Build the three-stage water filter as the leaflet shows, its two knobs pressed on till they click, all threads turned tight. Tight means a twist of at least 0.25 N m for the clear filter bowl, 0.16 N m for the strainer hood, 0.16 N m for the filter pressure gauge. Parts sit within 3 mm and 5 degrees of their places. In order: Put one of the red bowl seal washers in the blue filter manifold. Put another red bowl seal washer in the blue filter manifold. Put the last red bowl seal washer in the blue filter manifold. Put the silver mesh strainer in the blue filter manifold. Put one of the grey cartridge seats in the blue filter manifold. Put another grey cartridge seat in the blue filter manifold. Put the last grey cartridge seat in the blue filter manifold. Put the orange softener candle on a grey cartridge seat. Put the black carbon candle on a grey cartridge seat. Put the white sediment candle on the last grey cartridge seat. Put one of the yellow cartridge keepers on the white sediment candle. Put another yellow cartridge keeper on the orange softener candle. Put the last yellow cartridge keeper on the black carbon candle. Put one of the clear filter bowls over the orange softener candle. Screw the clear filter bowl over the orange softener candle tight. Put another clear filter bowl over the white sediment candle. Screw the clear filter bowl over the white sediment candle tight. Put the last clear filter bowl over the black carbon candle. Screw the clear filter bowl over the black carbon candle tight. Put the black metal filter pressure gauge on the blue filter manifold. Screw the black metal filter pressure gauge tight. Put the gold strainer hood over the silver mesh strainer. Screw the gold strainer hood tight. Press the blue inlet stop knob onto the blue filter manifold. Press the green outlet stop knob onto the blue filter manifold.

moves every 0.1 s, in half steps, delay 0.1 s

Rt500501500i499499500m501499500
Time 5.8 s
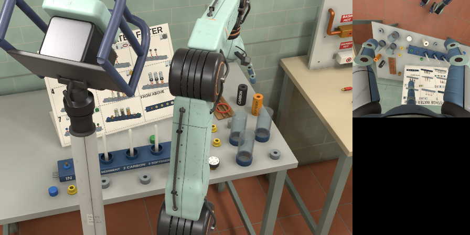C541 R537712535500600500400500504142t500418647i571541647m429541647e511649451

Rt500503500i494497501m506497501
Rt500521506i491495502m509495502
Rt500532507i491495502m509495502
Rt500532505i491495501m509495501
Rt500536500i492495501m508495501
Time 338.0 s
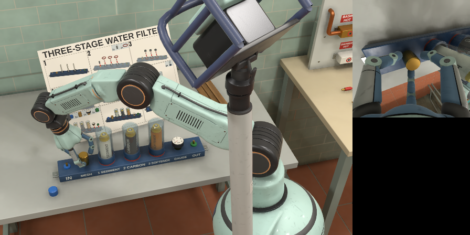C541 R421802544533594509589473462044t500470647i526515646m474515646e476706516

hold
R501500502499502504500t500505500i496498500
R501500502499502504500t500505500i496498500m504498500
R501500502501506504500t500505500i496498500m504498500
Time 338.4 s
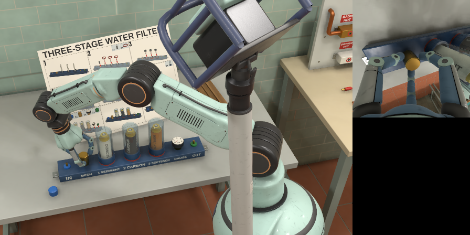C541 R421802544530595507589475461035t500475647i522513646m478513646e477704517

R500500500504518505500t500501500i496498500
R500500500515550506500i496497500m501499500
R502500499523582507500t500504499i497498499m502498499
R499500498528594508500t500508497i493497497m507495497
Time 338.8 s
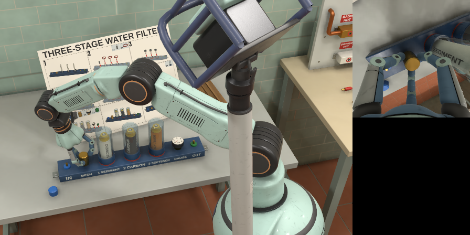C541 R421803544528596507570484430031t500476647i521511647m480512647e477703517

R500500500530598507500t500511496i489495495m511493495
R500500500530598507500m510492495
R500500500530600509500i489496495
R500500500530600509500t500508497i491498496m506492497
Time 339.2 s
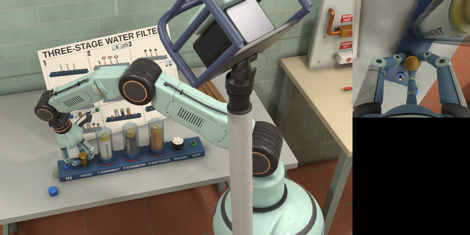C541 R421803544528596507503506400028t500478647i520510646m482512645e477703517

R500500500530598507500t500506497i492500497m504493498
R500500500530600507500t500507497
R500500500530600507500i493500498
R501500502532600506500
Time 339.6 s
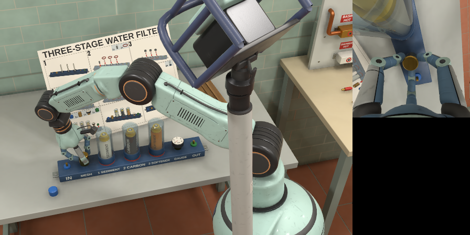C541 R421803544528596507434524429029t500477647i519511645m481512646e477703517

R501500502530598507500
R500500500530600507500t500508497m505492497
R500500500530598507500i494498498
R500500500530598507500t500509496i493497498m507491496
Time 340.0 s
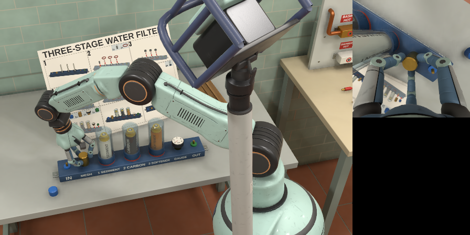C541 R421803544528596507404528499029t500477647i518511645m480511646e477703517

R501500502530600507500t500510496m508492496
R501500502530598507500m509492495
R503500501532598506500i493496498m510492495
R503500501532600506500
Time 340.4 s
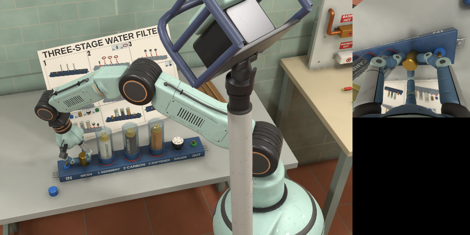C541 R421803544528596507430516569028t500478647i518511645m480510646e477703517

R503502501530600507500
R503502501530600507500
R502502499532600506500
R502502499530598507500
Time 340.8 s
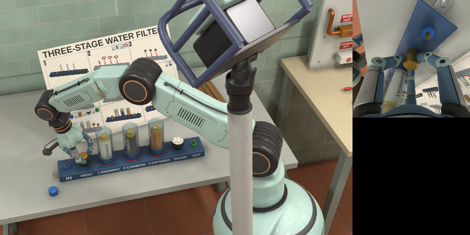C541 R421802544528596507497494600028t500479646i519511646m480511647e477703517

R503502501530598507500
R501502502532598506500
R501502502532600506500i490496496m510490494
R503502501530598507500
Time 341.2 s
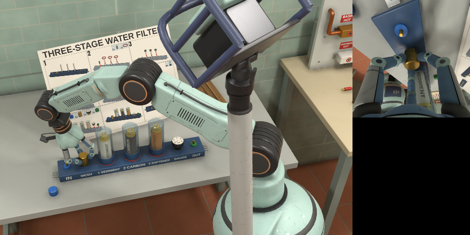C541 R421802544528596507566476571029t500479646i520511646m480512647e477703517

R503502501530598507500
R503504501532600506500
R503504501529592505500
R503504501518556502500
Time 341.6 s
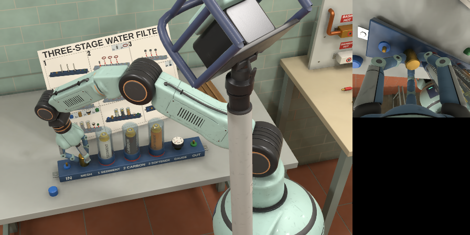C541 R420802544528596507596472503028t500479646i520512647m481511646e477703517

R503504501506520500500t500507498i488496495
hold
hold
R500500500500500500500
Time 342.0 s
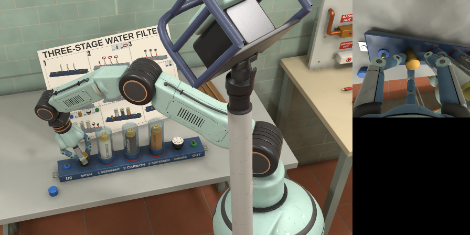C541 R420802544528596506596473493028t500479646i520512647m481510645e477703517

Rm509493496
hold
hold
R503502501503498495500t500504499i492497497m506496498
R503504501502498493500t500501500i499499500m501499500
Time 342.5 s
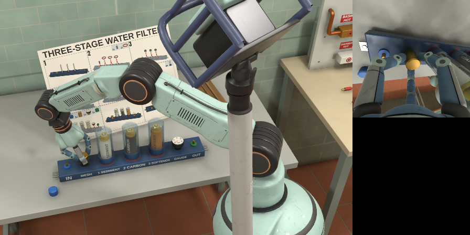C541 R420802544528596506596473494028t500479646i520512647m481511646e477703517

R503504501502496493500t500498500i502501500m499501500
R503504501499488492500t500496500i503502500m497502500
R503504501486454490500t500493500i506503500m495503500
R500502500473420490500t500493500i505503499m494504500
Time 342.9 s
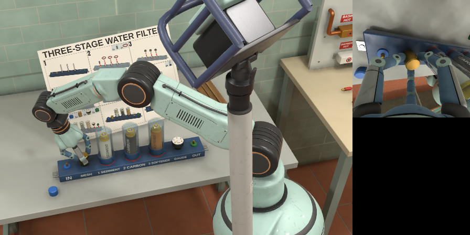C541 R421803544532594508595467503034t500475646i522513647m478512646e476706517

R502500499468406492500t500494500i503501499m497503500
R500500500466402492500t500498500
R500500500465402491500
R500500500467402490500
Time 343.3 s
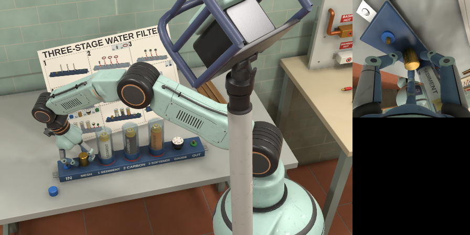C541 R421803544532594508565472570044t500469646i526515646m474515646e476706516

R500500500467402490500
R500500500465402491500
R500500500465402491500
R500500500465402491500
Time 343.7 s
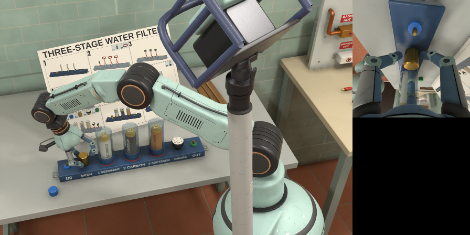C541 R421803544533594508497492600044t500470646i526515646m474515646e476706516

R500500500465402491500
R500500500465402491500
R500500500465402491500
R500500500465402491500
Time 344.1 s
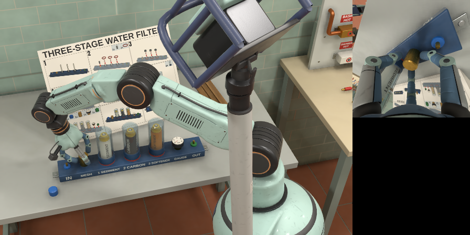C541 R421803544533594508431518570044t500470646i526515646m474515646e476706516

R500500500465402491500
R500500500468404492500
R500500500468402492500
R500500500467402490500
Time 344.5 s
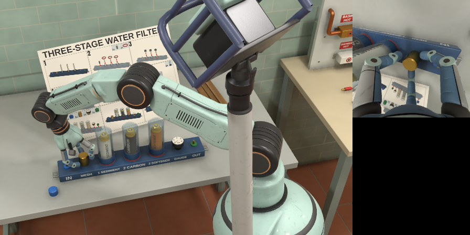C541 R421803544532594508405533499044t500470646i526515646m474515646e476706516

R500500500465402491500
R500500500465404491500
R500500500465402491500
R500500500467402490500
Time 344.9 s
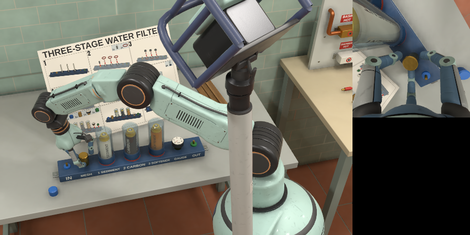C541 R421803544533594508436528428044t500470646i526515646m474515646e476706517

R500500500468402492500
R500500500466402492500
R500500500465402491500
R500500500467402490500
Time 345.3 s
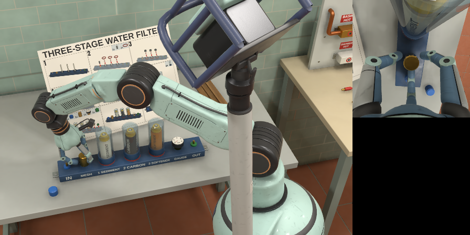C541 R421803544532594508504507400044t500470646i526515646m474515646e476706517

R500500500467402490500
R500500500465402491500
R500500500465402491500
R500500500468410492500
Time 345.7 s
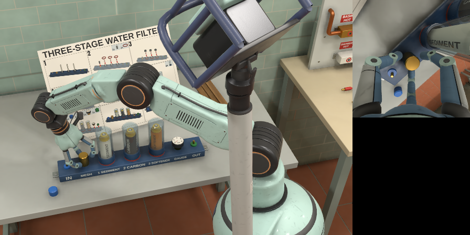C541 R421803544533594508570481432044t500470646i526515646m474515646e476706516

R500500500482444496500
R500500500494480500500
R500500500
hold
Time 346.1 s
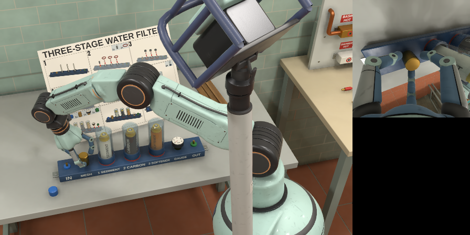C541 R421803544532594508589473462044t500470646i526515646m474515646e476706516

Rt500504500i496498500m503498500
hold
R500500500501502502500t500504500i496498500
R500500500499502504500t500504500i496498500m503498500
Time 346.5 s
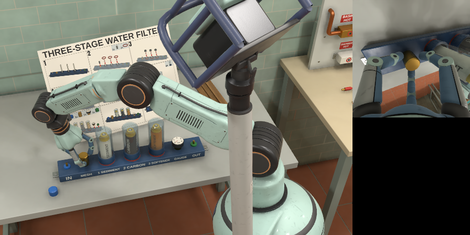C541 R421803544532594508588474462037t500474646i523513646m477514646e476705517

R501498502499504504500t500504500i496498500m503498500
R503500501501508504500t500504500i496498500m503498500
R502500499504516505500t500502500i496498500m503498500
R500500500515548506500i498499500m501499500
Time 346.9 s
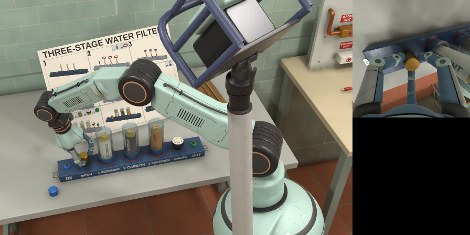C541 R421803544529596507587477455031t500476647i520511647m479512646e477703517

R500500500523582507500t500504498i494497497m504497498
R500502500528596508500t500508497i490495495m508494496
R500500500530598507500t500509496i488495494m510492495
R499500498530598509500t500508497
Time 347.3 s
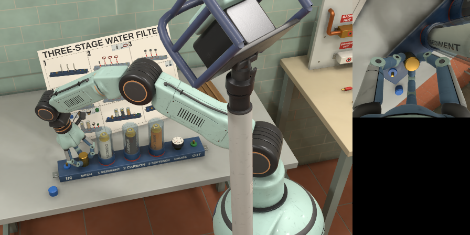C541 R421803544529596507539495408029t500478646i519510646m481513646e477703517

R498500501530600509500m508492496
R498500501530600507500
R499500503530600507500i489497496
R501500502532598506500
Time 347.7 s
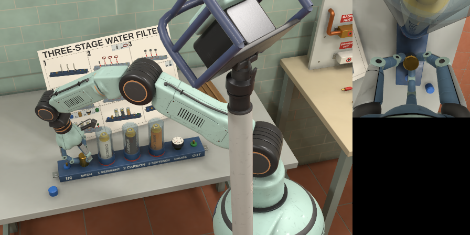C541 R421803544528596507465516408028t500477646i519509646m481512645e477703517

R501502502530598507500
R501502502530600507500
R501500502530600507500i489498496m507491497
R501502502532598506500
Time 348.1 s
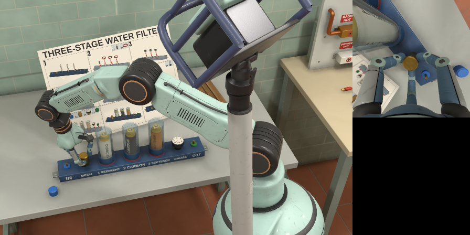C541 R421803544528596506413528461028t500477647i518510645m481512646e477703517

R501500502532600506500
R501500502530598507500
R501500504530600507500t500509496i492498498m509492495
R501502504532600506500
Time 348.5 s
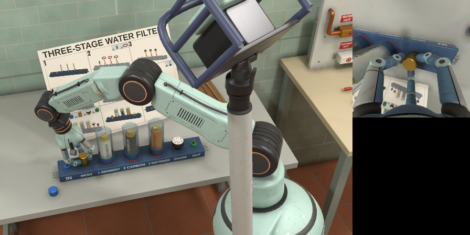C541 R421803544528596506410524537028t500477647i517510645m480511646e477703517

R503502503532598506500
R503502503530598507500
R503502503530600507500
R503502501532598506500
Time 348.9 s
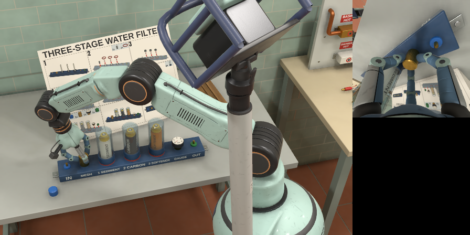C541 R420803544528596506461505592028t500478646i518511645m480511646e477703517

R503502501532598506500
R503502501530600507500
R503502501530600507500t500506498i491496497
R503502501532600506500
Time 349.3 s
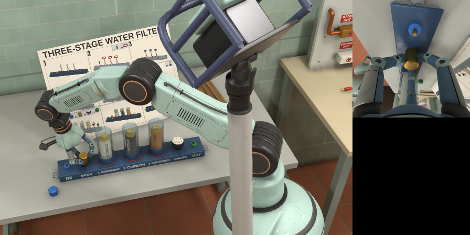C541 R420803544528596507534484593028t500479645i518511646m480512647e477703517

R503502501532600506500
R503502501530598507500m510490494
R503502501530600507500
R504502501530598507500
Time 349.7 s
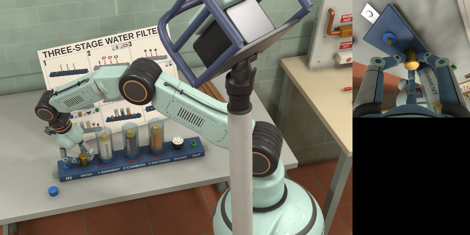C541 R421803544528596507588472539028t500479645i518512647m480512646e477703517

R502504499529594505500
R502504499518558502500
hold
hold
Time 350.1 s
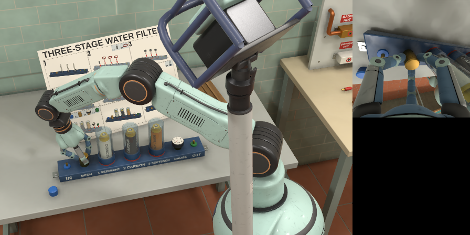C541 R421803544528596507596473493028t500478645i519512647m481512646e477703517

R502504499501500497500i490495495m508491496
hold
hold
R500500500500500500500
hold
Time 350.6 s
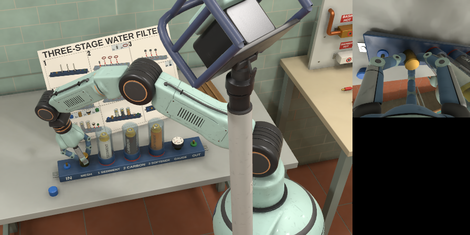C541 R421803544528596507596473492028t500478645i519511647m481512646e477703517

hold
hold
R500502500501498496500t500506498i491495495m507492496
R500504500502496493500t500502499i496498498m503497498
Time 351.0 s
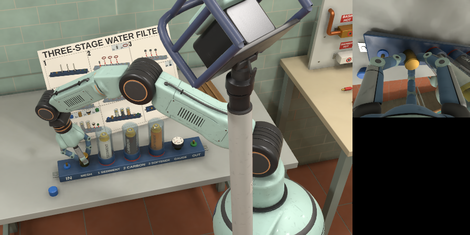C541 R421803544528596507596472493028t500478645i519511647m481512646e477703517

R500504500502496493500t500499500i501500500m499500500
R500504500497488492500t500497500i503501500m498501500
R502504499487456492500t500495500i504502500m496502500
R500502500476424491500t500494501i507503500m495503501
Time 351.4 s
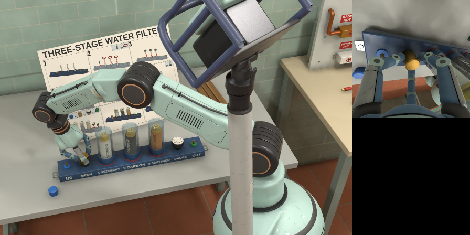C541 R421803544532594508594467510034t500475646i521513647m478513646e476706517

R500498500470408491500t500494501i505503500
R500500500467406490500t500497501i503501500
R500500500467406490500m499500500
R500500500467406490500
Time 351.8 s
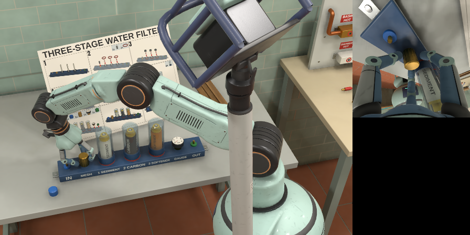C541 R421803544533594508560472575044t500470646i526515647m475515647e476706516

R500500500468406492500
R500500500466406492500
R500500500467406490500
R500500500467406490500
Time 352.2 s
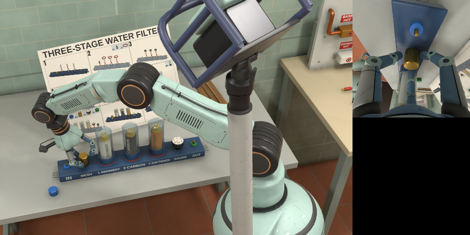C541 R421803544533594508493494600044t500470647i526515647m474515647e476706516

R500500500468406492500
R500500500470414493500
R502500499481446494500
R500500500493480498500
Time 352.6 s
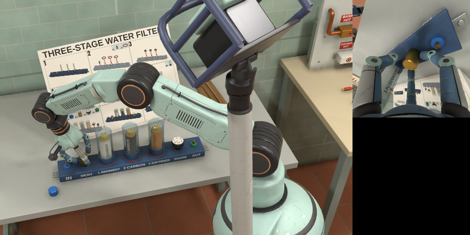C541 R421803544533594508440514579044t500470647i526515647m474515647e476706516

hold
hold
R500500500499502504500t500505500i495497500m504498500
R502500499498502507500
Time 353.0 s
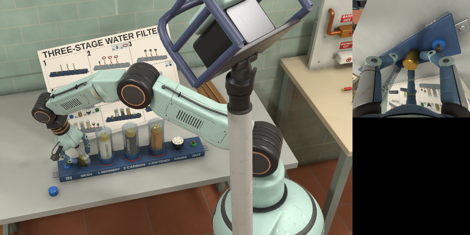C541 R421803544531595508438514577042t500471647i525514647m475515647e476705517

R503498501498502507500t500505500i495497500m504498500
Rt500505500i495497500m504497500
R500500500500500500500t500505500i499500499m504497500
Rt500505500i499500499m504497500
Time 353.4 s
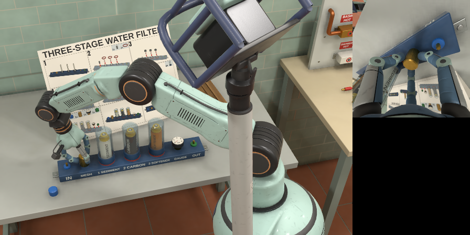C541 R421803544528596507438513578032t500477647i522512647m480512647e477703517

R500500500500502500500t500501500i497499499m501500500
R500502500503510501500t500505498i490494497m507496497
R498502501507522502500t500509496i485491494m512493494
R500502500511536503500i486492494
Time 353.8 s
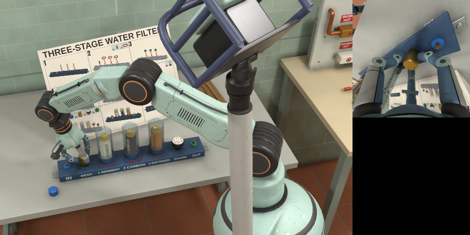C541 R421803544528596507445510583029t500478647i520511647m481511647e477703517

R500500500514546504500t500510495
R500500500514542504500i487494494m512492494
R500500500511536503500i486494494
R500500500509530501500
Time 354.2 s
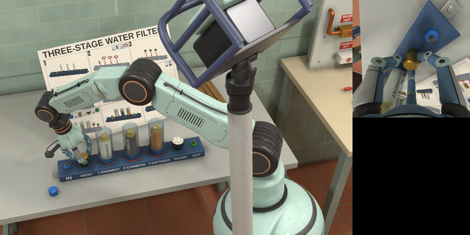C541 R421803544528596507473501596028t500479646i520511647m481512647e477703517

R500500500509528501500m513491493
R500500500509530503500
R500500500509530503500t500510496i484493493m514489492
R501500502509530501500t500511496i482492492m515488491
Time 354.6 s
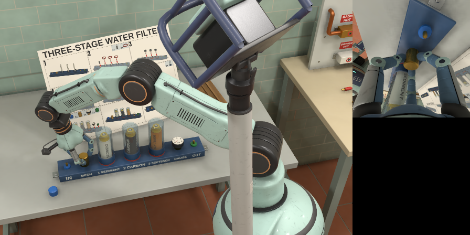C541 R421803544528596507495494600028t500479645i521510647m481513647e477703517

R498500501509530501500m515487491
R498500501509530503500i480494492
R500500500509528503500
R500500500509522501500
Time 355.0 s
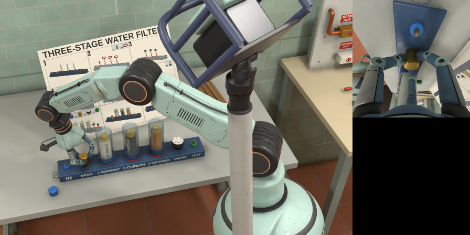C541 R421803544528596506517488598028t500479646i521509647m482513647e477703517

R500500500506514500500i480496491m514485490
R500500500504510499500
R501498502504510499500i479498491
R501498502504512501500
